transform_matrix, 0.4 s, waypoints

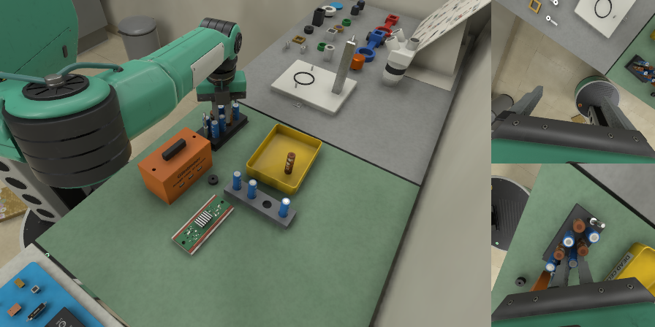R 532 52 64, 0 0 -100, 94 33 0, 17. L 479 403 305, 0 0 -100, 0 -100 0, 110. Camera 686 -494 582, -10 62 -78, 98 19 3
right matrix: -0.330 0.944 -0.005 0.532 0.944 0.330 -0.001 0.052 0.001 -0.005 -1.000 0.064; gripper: 0.017
left matrix: 1.000 0.000 -0.002 0.479 0.000 -1.000 -0.003 0.403 -0.002 0.003 -1.000 0.305; gripper: 0.110

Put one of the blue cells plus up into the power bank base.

right matrix: -0.330 0.944 -0.005 0.531 0.944 0.330 0.000 0.052 0.002 -0.004 -1.000 0.064; gripper: 0.032
